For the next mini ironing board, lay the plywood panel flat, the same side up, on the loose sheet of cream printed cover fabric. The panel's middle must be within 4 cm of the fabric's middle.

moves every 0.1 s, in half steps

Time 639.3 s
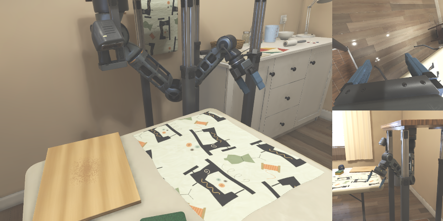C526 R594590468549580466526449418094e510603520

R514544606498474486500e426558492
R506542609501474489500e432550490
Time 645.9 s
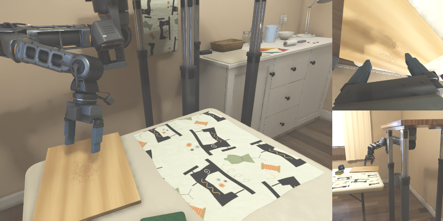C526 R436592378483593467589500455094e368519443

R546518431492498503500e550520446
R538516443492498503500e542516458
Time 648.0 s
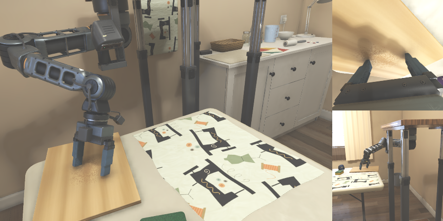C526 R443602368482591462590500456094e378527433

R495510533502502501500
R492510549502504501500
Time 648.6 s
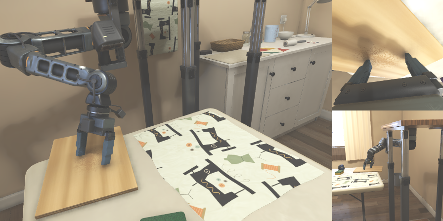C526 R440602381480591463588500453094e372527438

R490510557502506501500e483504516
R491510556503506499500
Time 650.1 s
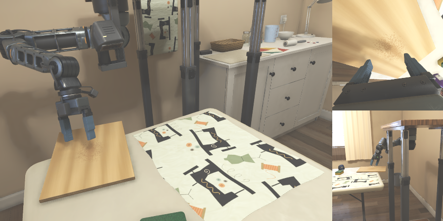C526 R426593397516593466591473469089e349527474

R440482524498470457495
R440484524496470456500
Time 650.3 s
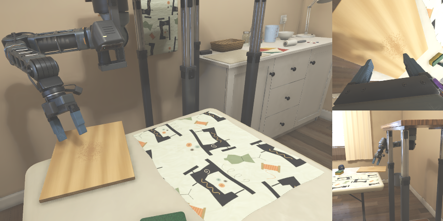C526 R419592399534589469588458479084e345532488

R440484524496468456497
R441488525495470455500
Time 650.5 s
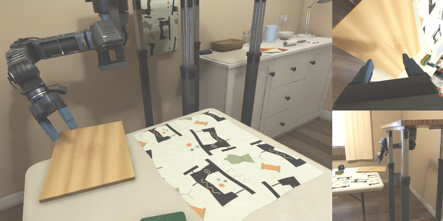C526 R412590401551581472582444489081e344539499

R441490527495470455500
R445496527494472457500
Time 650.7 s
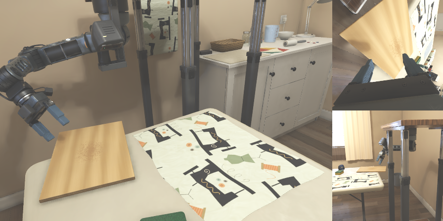C526 R406589404566571476573431498081e345550505

R453500524493474459500e520570514
R471516519496480467500
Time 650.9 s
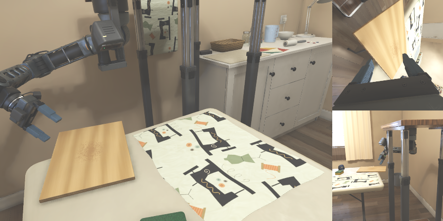C526 R400589407578559481561421507081e347557507

R486530515496484476497
R506542512496488485500
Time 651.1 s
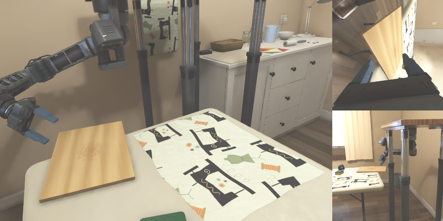C526 R398593408585551485553416511081e350563507

R514544509498492490500
R512528503500496496500
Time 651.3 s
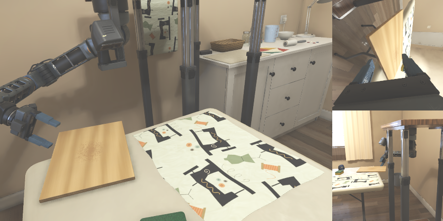C526 R399597409587547487549414514078e352568506

R505510503
hold
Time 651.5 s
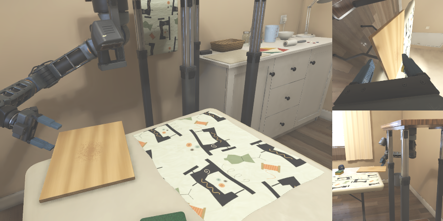C526 R400599409588546488548413514078e352569506

hold
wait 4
R503496499
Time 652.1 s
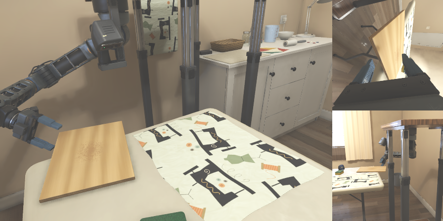C526 R400599409588547488548413514078e352569506

hold
hold
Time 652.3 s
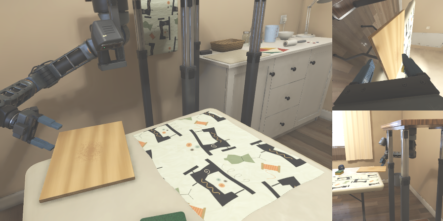C526 R400599409588547488548413514078e352569506

R500498500
hold
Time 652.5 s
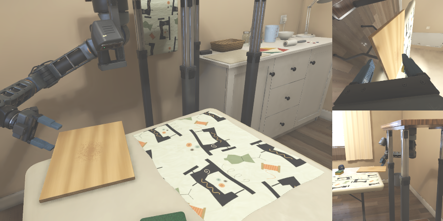C526 R400599409588547488548413514078e352569506

R504498500
R520504501e500502500
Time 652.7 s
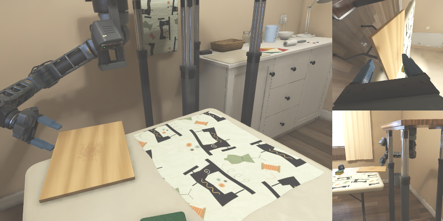C526 R401599409588547488548413514078e352569506

R536512499e503508499
R543516498e506514496
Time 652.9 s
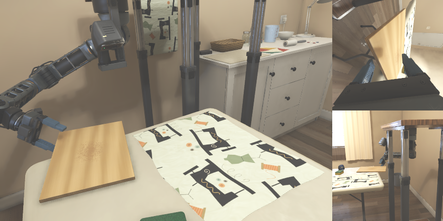C526 R405601409588547488548413514078e352570506

R543516498e509516495
R543516498e509516495
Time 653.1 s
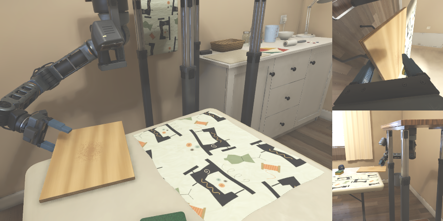C526 R409603408588547488548413514078e353571505

R541516497500500500479e509516495
R541516497e508516493
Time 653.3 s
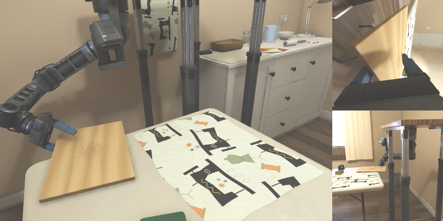C526 R413605408588547488548413514078e354573505

R539516497e507514494
R527508499
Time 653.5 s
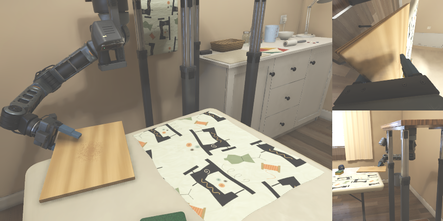C526 R417607408588547488548413514063e355575504

hold
hold
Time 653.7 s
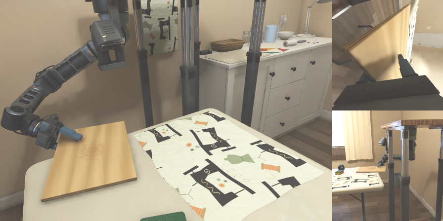C526 R418607408588546488548413514057e355575504

hold
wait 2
R502490501501500494460
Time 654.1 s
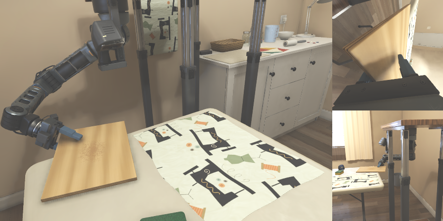C526 R418607408588546488548413514057e355575504

R502484501502500486460
R502480501504500482460
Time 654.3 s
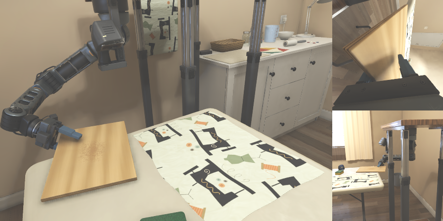C526 R418606408590542488543411513057e356577504

R501476503507500481500
R501466503508500477500
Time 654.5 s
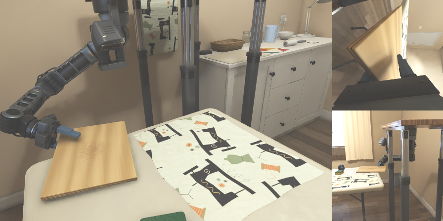C526 R418604408593536489537408511048e357578504

R501456503509500471460e510514498
R499448502508500469461e510516498
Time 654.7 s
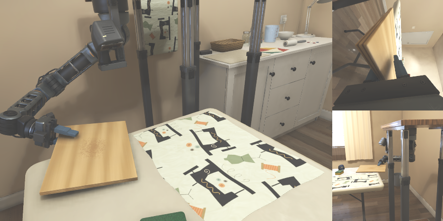C526 R418600408596526490527404507030e358580503

R498444504509500467500e512518499
R496442505510500465500e513520500
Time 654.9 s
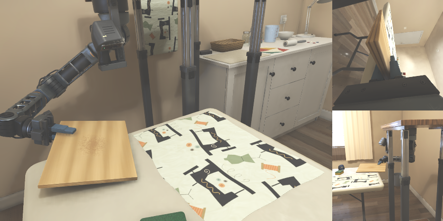C526 R417595408598515491516401504017e359582503

R496442503509500467500e513518500
R499462502504500478500
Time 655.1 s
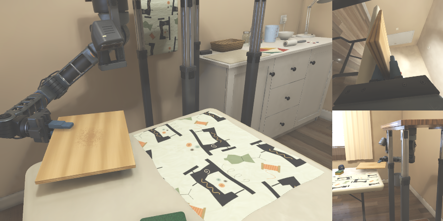C526 R417589408600504491504400500016e360583503

R502482501
hold
